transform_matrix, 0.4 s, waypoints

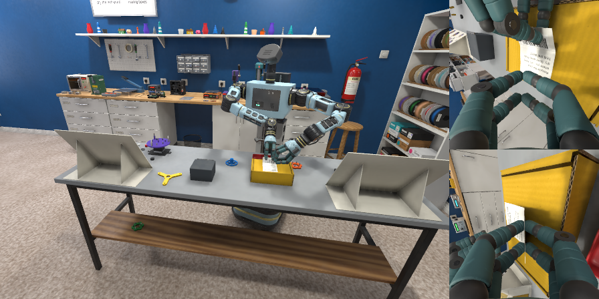R 503 183 98, 73 27 -63, -59 -22 -78, 0, tips 19 -5 131, 19 6 130, -19 7 130, -19 -4 131. L 559 237 128, 31 -64 -71, -32 63 -71, 0, tips 19 5 130, 19 -9 130, -19 -10 130, -19 3 130. Base. Camera 1557 472 637, -80 -43 -42, -48 87 2
right matrix: 0.348 -0.588 0.730 0.503 -0.938 -0.221 0.268 0.183 0.004 -0.778 -0.628 0.098; gripper: 0.000; thumb: 0.019 -0.005 0.131; index: 0.019 0.006 0.130; middle: -0.019 0.007 0.130; ring: -0.019 -0.004 0.131
left matrix: -0.898 -0.317 0.307 0.559 -0.441 0.632 -0.637 0.237 0.008 -0.707 -0.707 0.128; gripper: 0.000; thumb: 0.019 0.005 0.130; index: 0.019 -0.009 0.130; middle: -0.019 -0.010 0.130; ring: -0.019 0.003 0.130
base: 0.000 0.000 0.000

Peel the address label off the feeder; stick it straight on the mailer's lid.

right matrix: 0.349 -0.617 0.705 0.502 -0.937 -0.230 0.262 0.182 0.001 -0.752 -0.659 0.095; thumb: 0.019 0.005 0.126; index: 0.019 -0.011 0.122; middle: -0.019 -0.011 0.120; ring: -0.019 0.014 0.121
left matrix: -0.897 -0.315 0.311 0.569 -0.443 0.632 -0.636 0.213 0.004 -0.708 -0.706 0.087; gripper: 0.001; thumb: 0.019 0.002 0.129; index: 0.019 -0.004 0.129; middle: -0.019 -0.008 0.129; ring: -0.019 0.001 0.129
